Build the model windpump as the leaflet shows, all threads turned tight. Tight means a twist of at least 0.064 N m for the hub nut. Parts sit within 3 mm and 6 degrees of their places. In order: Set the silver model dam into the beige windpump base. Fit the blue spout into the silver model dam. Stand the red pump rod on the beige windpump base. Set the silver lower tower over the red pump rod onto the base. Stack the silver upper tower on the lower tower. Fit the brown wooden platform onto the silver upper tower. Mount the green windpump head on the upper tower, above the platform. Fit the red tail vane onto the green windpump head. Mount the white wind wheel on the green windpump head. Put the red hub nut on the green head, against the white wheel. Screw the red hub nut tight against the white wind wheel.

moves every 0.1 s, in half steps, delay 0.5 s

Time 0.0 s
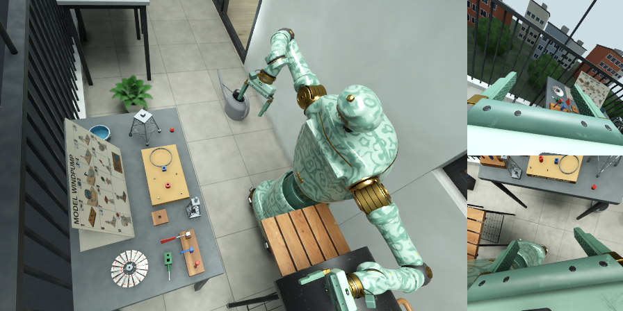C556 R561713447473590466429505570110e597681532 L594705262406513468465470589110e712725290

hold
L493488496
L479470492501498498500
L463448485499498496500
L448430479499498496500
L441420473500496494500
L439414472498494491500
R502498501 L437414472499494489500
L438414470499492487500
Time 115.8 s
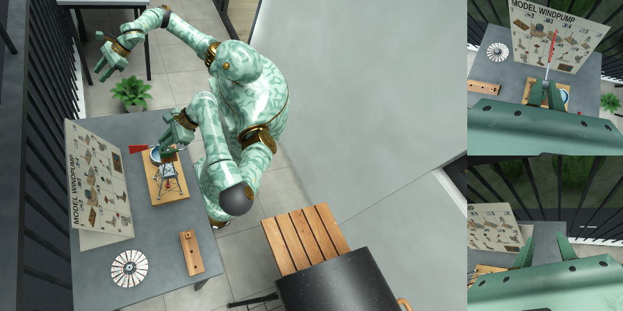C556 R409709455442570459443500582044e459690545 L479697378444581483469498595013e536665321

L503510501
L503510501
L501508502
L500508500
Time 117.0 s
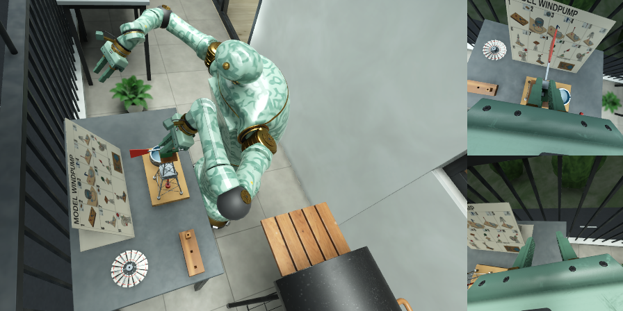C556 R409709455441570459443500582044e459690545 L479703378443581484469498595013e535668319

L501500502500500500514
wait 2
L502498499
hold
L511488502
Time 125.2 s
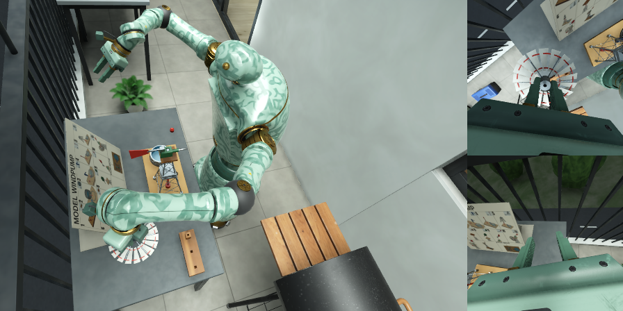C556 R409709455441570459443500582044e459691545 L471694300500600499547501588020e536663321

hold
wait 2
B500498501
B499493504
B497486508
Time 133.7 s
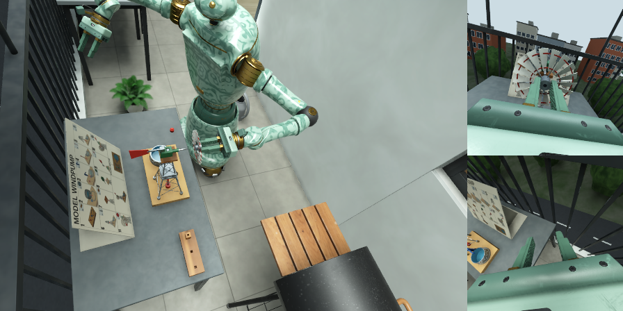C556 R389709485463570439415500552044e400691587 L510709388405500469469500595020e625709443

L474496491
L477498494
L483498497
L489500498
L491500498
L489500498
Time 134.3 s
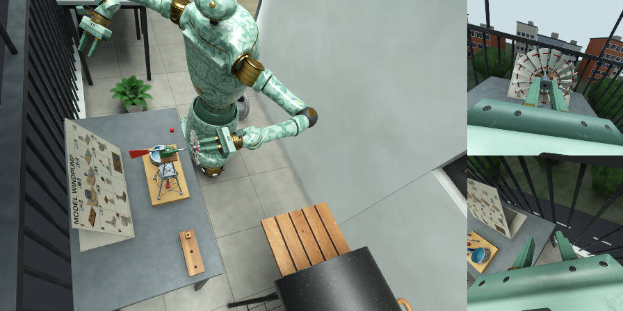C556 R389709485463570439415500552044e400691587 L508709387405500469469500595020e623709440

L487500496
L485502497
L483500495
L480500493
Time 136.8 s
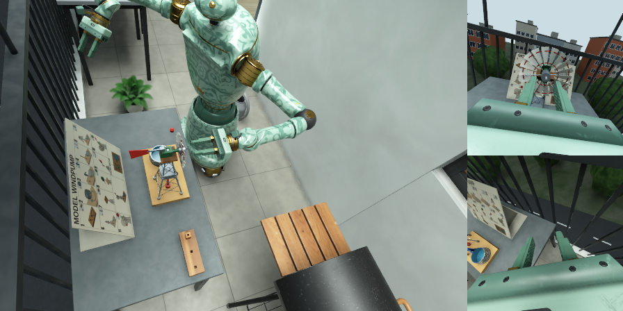C556 R389709485463570439415500552044e400691587 L506709386405501470470501595035e621708437

L521550535507526450500
L504556546505526448500
L490560557503526449500
L477562565501526447500
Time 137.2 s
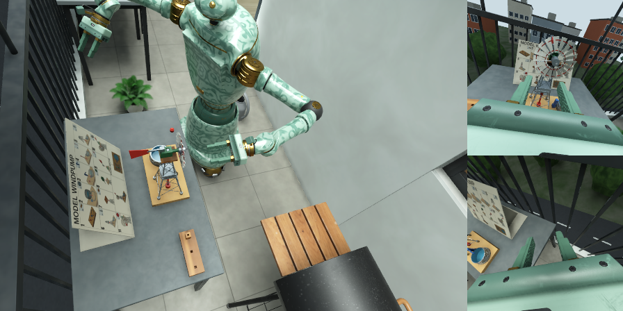C556 R389709485463570439415500552044e400691587 L522713383404519479479501598051e627702444

L467564573497526448500
L460566581495526448500
L452566584493526450500
L446568585489524453500
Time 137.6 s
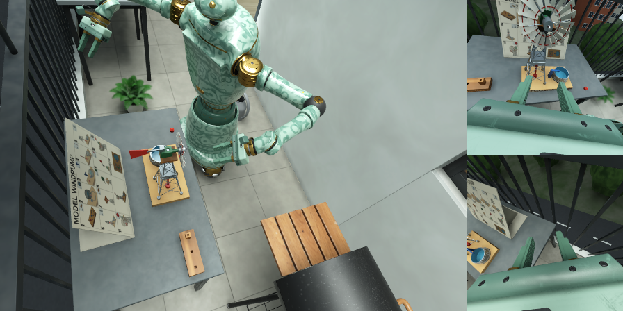C556 R389709485463570439415500552044e400691587 L525724391415553498498500600051e626693442

L442568586488522457500
L440564586487520462500e380556424
L438562584488518466500e362552434
L436560583488516470500e352548448
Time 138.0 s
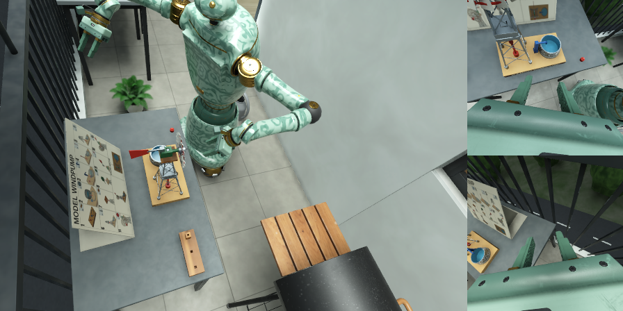C556 R389709485463570439415500552044e400691587 L518739407443581511518500598051e618692432

L436562585489516474500
L434562585490514477500
L435558581491512481500
L441554576493510485500
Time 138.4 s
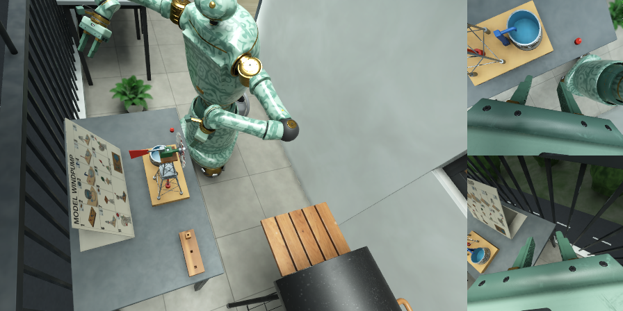C556 R389709484463570439415500552044e400691587 L505754426472595510533500594051e596703415

L451544564494508489500
L464534547497504492500
L479520528498502498500
L492508512
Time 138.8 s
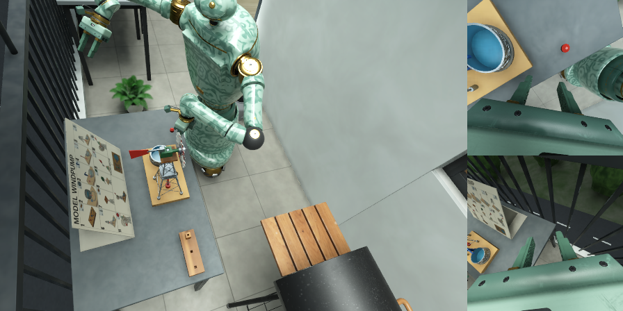C556 R389709485463570439415500552044e400691587 L491767444492600504543500590051e563713407

hold
hold
hold
hold
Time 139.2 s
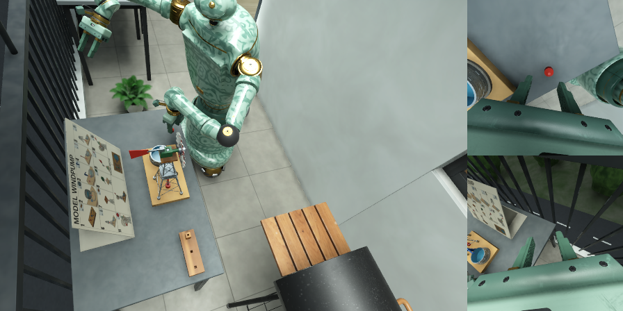C556 R389709485463570439415500552044e400691587 L481776456501600500547500588051e539719411

L497514507
L494528511
L496532509500500498500
L498528502
L500516500
hold
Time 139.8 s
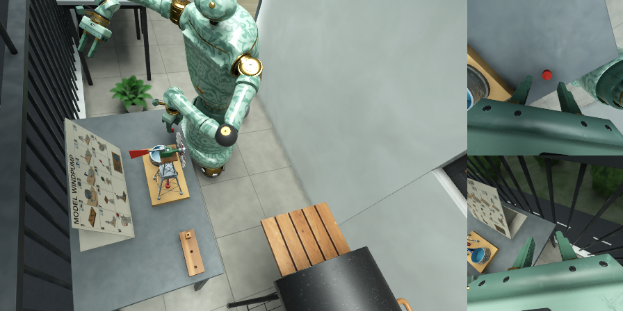C556 R389709485463570439415500552044e400691587 L480777457500600500547500588051e538719412

hold
L500500502500500502460
L500500502500500502460
L502498500500500500460
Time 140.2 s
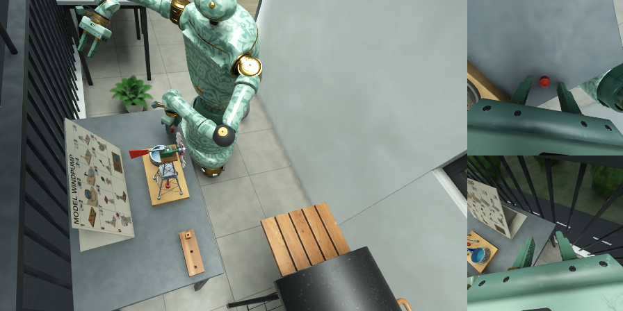C556 R389709485463570439415500552044e400691587 L479783458501600500547500588051e536723414

L502498500500500500480
hold
hold
L504482497
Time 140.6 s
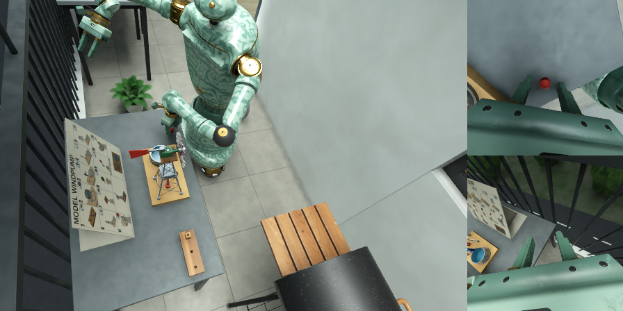C556 R389709485463570439415500552044e400691587 L479784458500600500547500588047e536723414

L510466490500498502500
L525458471503496504500
L542456452505496507500
L557450435506494513500
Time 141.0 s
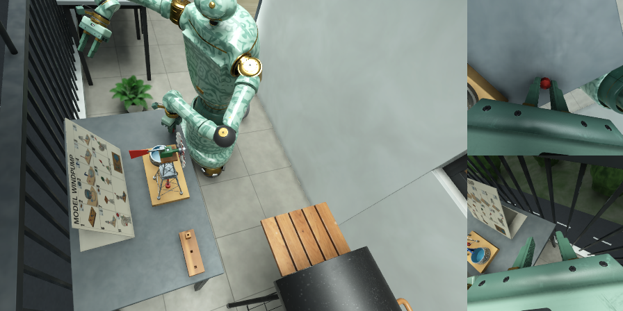C556 R389709485463570439415500552044e400691587 L479784458500600500547500588020e537723414

L565444423507490517500
L568440418510488521500
L570440418510486523500
L570440416511484526500
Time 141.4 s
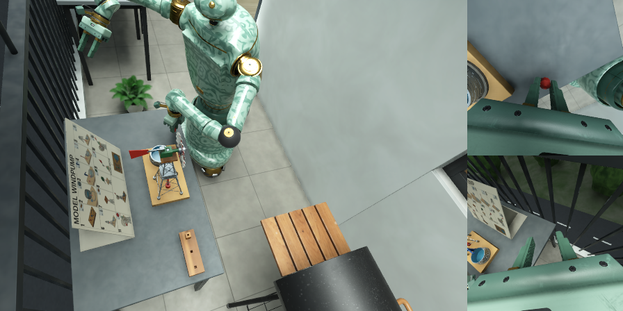C556 R389709485463570439415500552044e400691587 L483777454498600501546500589020e541720411

L568440416512484530500
L566440415510482535500
L565438413511480539500
L563436413510478543500
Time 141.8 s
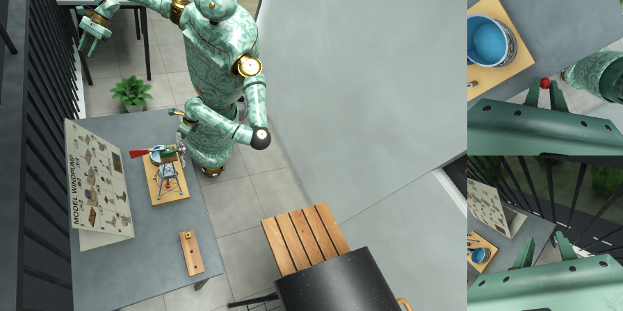C556 R389709485463570439415500552044e400691587 L497765437483598507539500592020e570712408

L558436414509474547500
L550438418507474550500e560476570
L543438421505474552500
L534440429503474552500
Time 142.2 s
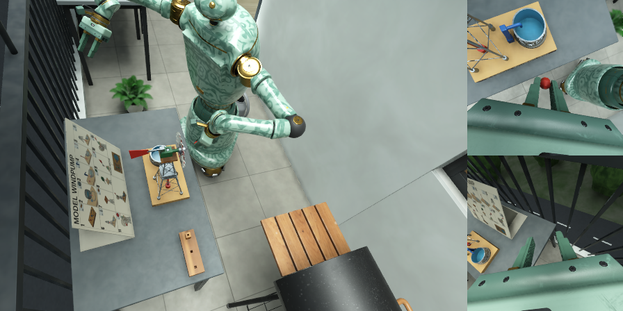C556 R389709485463570439415500552044e400691587 L511752419459590511527500596020e603700419

L525444436501474551500
L511446447497474551500
L498446456495474552500
L480450469493476550500
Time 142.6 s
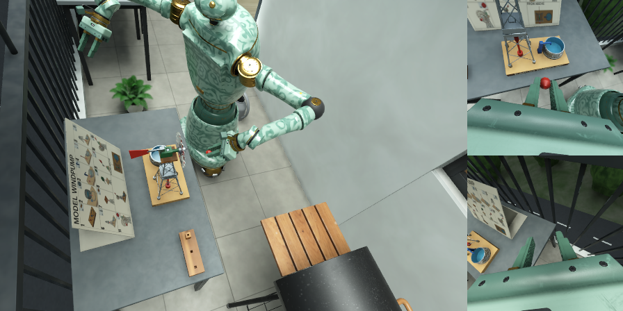C556 R389709485463570439415500552044e400691587 L523738400428570506509501600020e621690436

L461456485492478544500
L442462503493480538500
L430468517493484530500
L435478524495490519500
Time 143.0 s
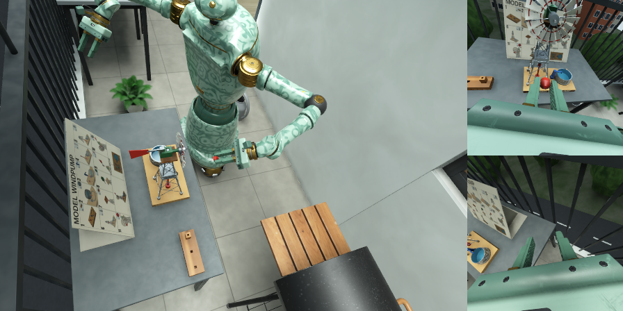C556 R389709485463570439415500552044e400691587 L528726387408538489489501599020e627694445

L451488523496496511500
L474494515
L491496506500500502500
hold
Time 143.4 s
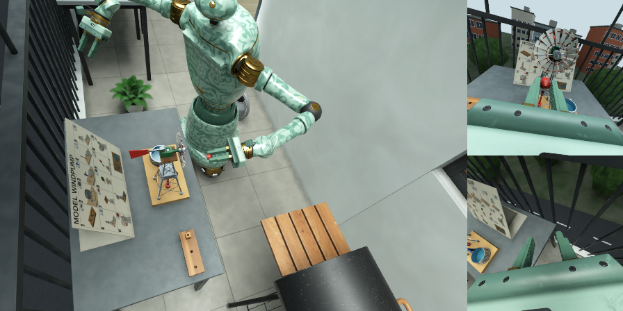C556 R389709485463570439415500552044e400691587 L518717384404507473473500596020e627705446

L500498502
hold
hold
hold
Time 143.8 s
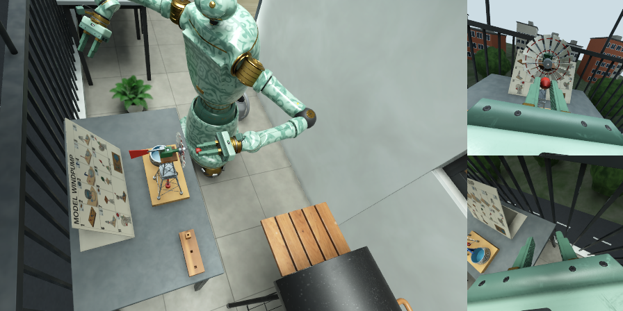C556 R389709485463570439415500552044e400691587 L510715387405500469469501595020e624712442

L489482498
L478466492500502500500
L472468491
L472476491
L479484494
L485494497
L491500498
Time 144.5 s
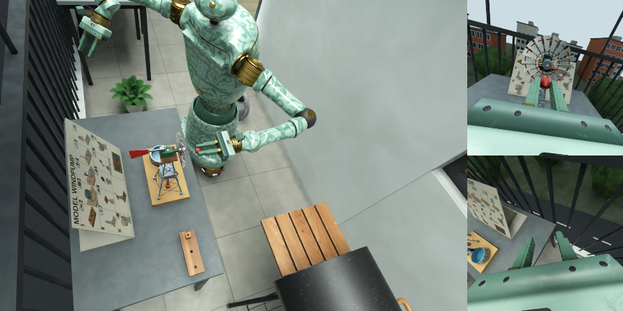C556 R390709485463570439415500552044e400691587 L509714387405500469469500595020e623711441

L493500497
L494500499
L494502499
L496500499
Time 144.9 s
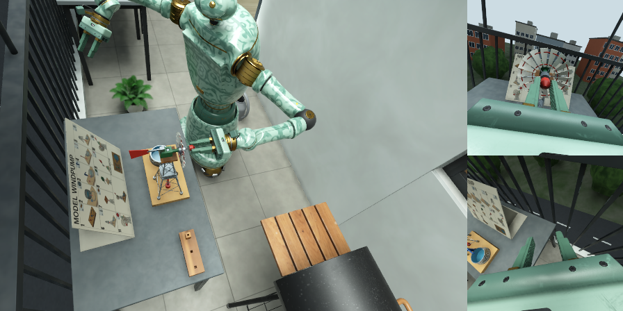C556 R389709485463570439415500552044e400691587 L503708385405500470470500595020e620707435

hold
hold
hold
hold
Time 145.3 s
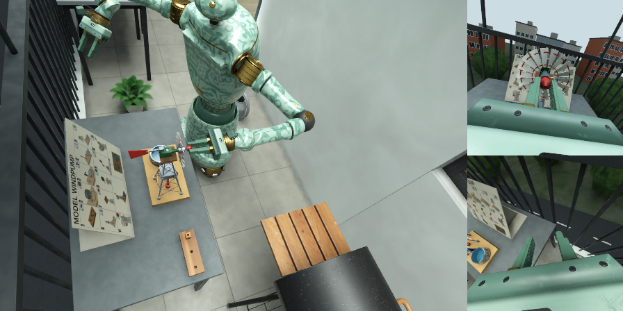C556 R389709485463570439415500552044e400691587 L501709385405500470470500595020e618707434

hold
hold
hold
L498500500
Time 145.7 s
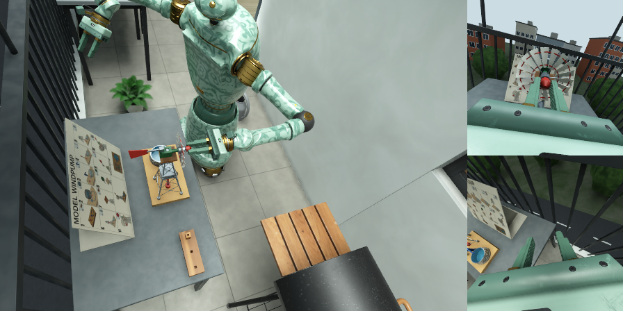C556 R389709485463570439415500552044e400691587 L500709384405500470470500595020e618707433

L496500501
hold
hold
hold
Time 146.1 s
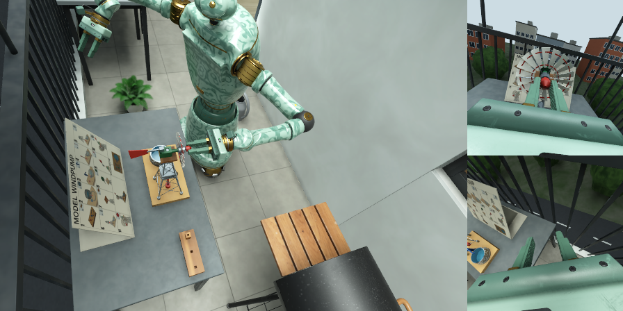C556 R389709485463570439415500552044e400691587 L500709384405500470470500595020e618707433

hold
hold
L500498500457500486500
L500498502414500473500
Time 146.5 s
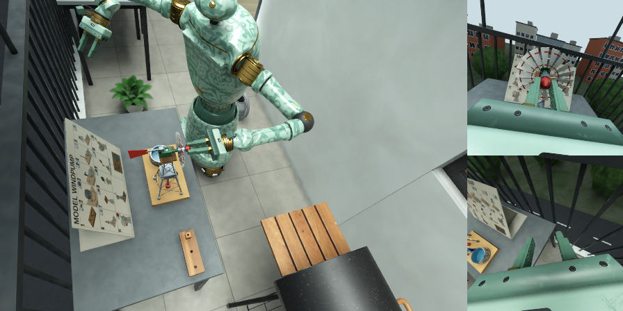C556 R389709485463570439415500552044e400691587 L500709384405500470470500595020e618708433

L502500502399500468500
L502500502399500468500
L502500502399500468500
L502498502405500471510
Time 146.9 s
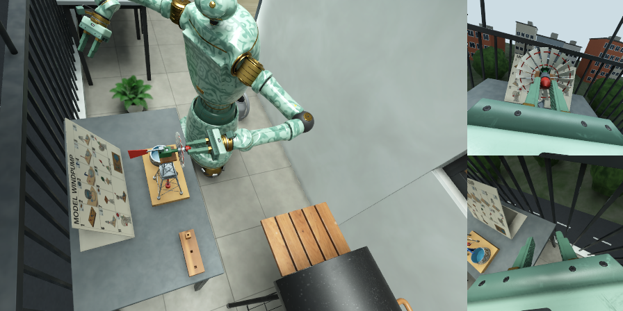C556 R389709485463570439415500552044e400691587 L500709384405500470470504595020e618708433

L502498500441500480509
L500498500480500493500
hold
hold
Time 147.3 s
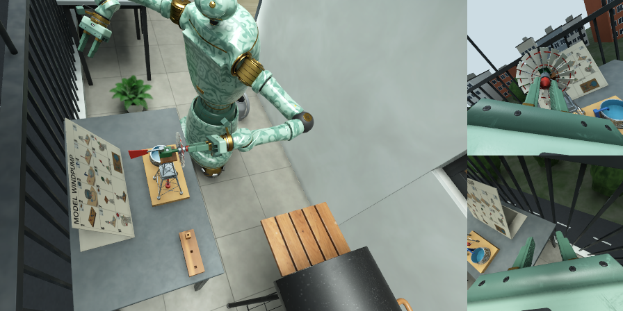C556 R389709485463570439415500552044e400691587 L500709384405500470480574564020e618709433

hold
hold
L500500502543500512500
L500500502584500527500
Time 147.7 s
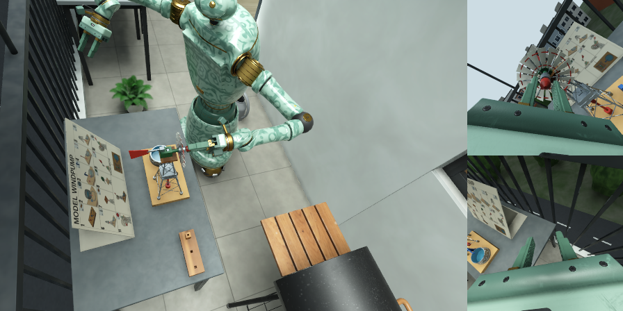C556 R389709485463570439415500552044e400691587 L500709384405500470489594533029e618710433

L500498502599500533500
L502498500601500532500
L502500500601500532500
L502498500599500533500
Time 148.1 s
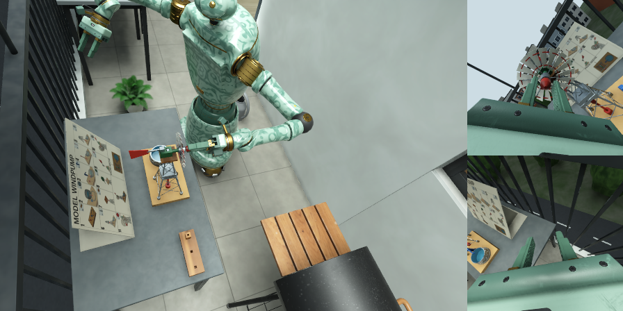C556 R389709485463570439415500552044e400691587 L500709384405500470488592537029e618710433

L500500502599500533500
L500500502601500532500
L500498500601500530500
L500498500599500531500
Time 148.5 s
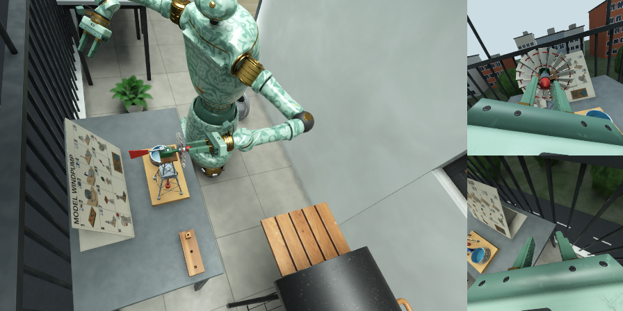C556 R389709485463570439415500552044e400691587 L500709384405500470472538588029e618708433

L500498502599500533500
L502498502599500533500
L502500500599500533500
L500500500601500530500
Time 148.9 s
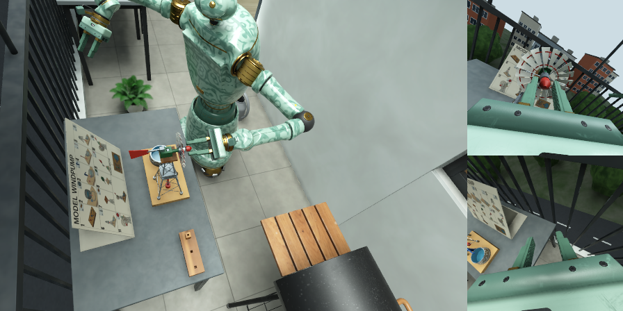C556 R389709485463570439415500552044e400691587 L500709384405500470472460587029e618708433

L500498500601500530500
L500498502599500533500
L502498502599500533500
L502498500599500531500
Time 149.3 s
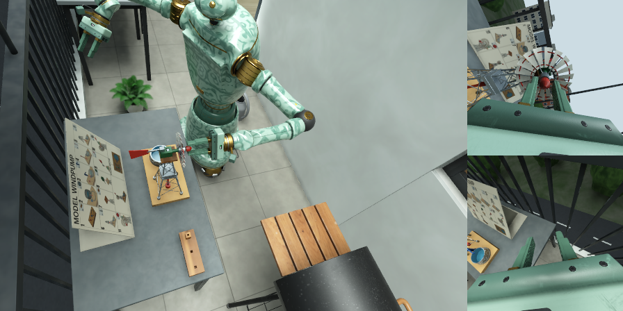C556 R389709485463570439415500552044e400691587 L500709384405500470489407534029e618706433

L500500500601500530500
L500498502601500532500
L500500502599500533500
L500498502599500533500
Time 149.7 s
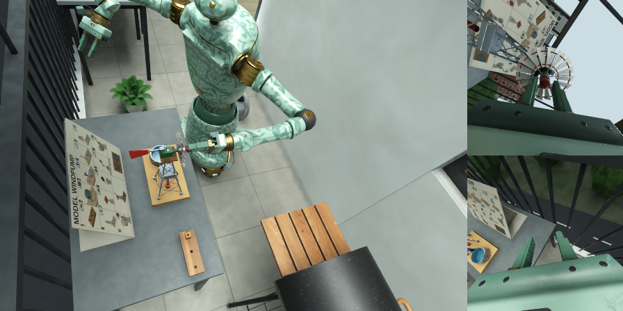C556 R389709485463570439415500552044e400691587 L500709384405500470513409460029e618704433

L500498500599500531500
L500500500599500531500
L500500500601500532500
L502498502593500530500
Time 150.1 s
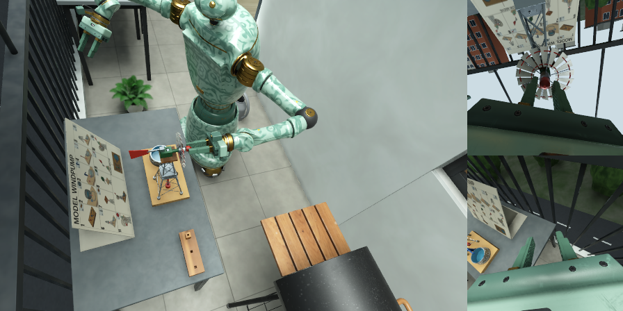C556 R389709485463570439415500552044e400691587 L500709384405500470528467410029e618701432

L502498502558500518500
L500498500521500506500
hold
L500500500498500500486
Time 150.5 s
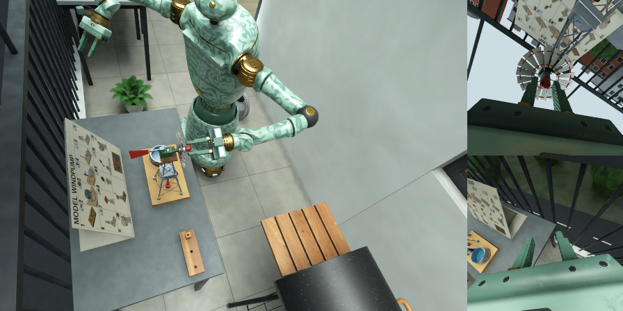C556 R389709485463570439415500552044e400691587 L500709384405500470527544415029e618698432

hold
L502498502
hold
hold
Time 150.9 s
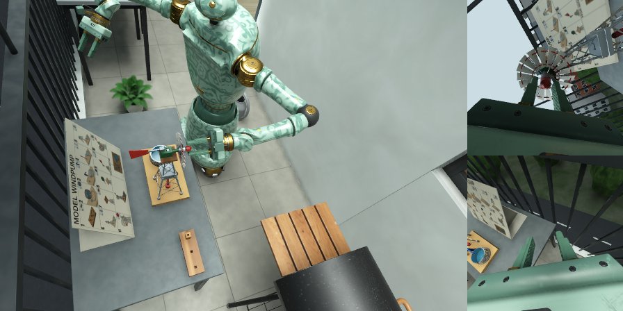C556 R389709485463570439415500552044e400691587 L500709384405500470520575437029e618697432

hold
hold
L500498502459500487500
L500498502418500474500
